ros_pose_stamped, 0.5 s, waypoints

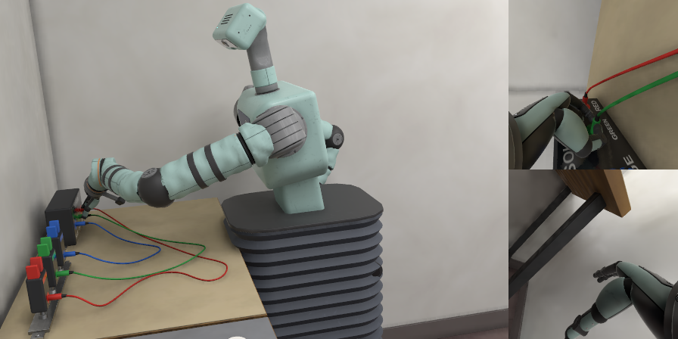R 64 -337 622, 31 -27 -91, 70 -58 41, 81, tips 13 -10 103, 18 89 104, 3 90 105. L 593 -153 847, 56 1 -83, 0 100 0, 1, tips 17 -29 91, 15 -49 92, 5 -38 53. Base. Camera 346 1390 1358, -17 -95 -26, -98 19 -5
right_pose: {position: {x: 0.0643, y: -0.3372, z: 0.6222}, orientation: {x: 0.886, y: 0.413, z: 0.088, w: 0.193}}
right_gripper: {position: 0.0806}
right_thumb: {thumb_x: 0.0126, thumb_y: -0.0104, thumb_z: 0.1033}
right_index: {index_x: 0.0178, index_y: 0.0890, index_z: 0.1043}
right_middle: {middle_x: 0.0034, middle_y: 0.0897, middle_z: 0.1053}
left_pose: {position: {x: 0.5928, y: -0.1526, z: 0.8469}, orientation: {x: -0.002, y: 0.955, z: 0.002, w: 0.295}}
left_gripper: {position: 0.0015}
left_thumb: {thumb_x: 0.0169, thumb_y: -0.0293, thumb_z: 0.0907}
left_index: {index_x: 0.0153, index_y: -0.0488, index_z: 0.0920}
left_middle: {middle_x: 0.0053, middle_y: -0.0379, middle_z: 0.0526}
base: {forward: 0.0000, left: 0.0000, turn_left: 0.000}

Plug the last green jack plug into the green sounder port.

right_pose: {position: {x: 0.0643, y: -0.3370, z: 0.6223}, orientation: {x: 0.885, y: 0.413, z: 0.087, w: 0.194}}
right_thumb: {thumb_x: 0.0126, thumb_y: -0.0103, thumb_z: 0.1033}
right_middle: {middle_x: 0.0034, middle_y: 0.0896, middle_z: 0.1053}
left_pose: {position: {x: 0.5930, y: -0.1513, z: 0.8461}, orientation: {x: -0.003, y: 0.956, z: 0.003, w: 0.294}}
left_gripper: {position: 0.0000}
left_thumb: {thumb_x: 0.0173, thumb_y: -0.0288, thumb_z: 0.0907}
left_index: {index_x: 0.0152, index_y: -0.0488, index_z: 0.0922}
left_middle: {middle_x: 0.0053, middle_y: -0.0372, middle_z: 0.0532}
base: {forward: -0.0001, left: 0.0000, turn_left: 0.000}
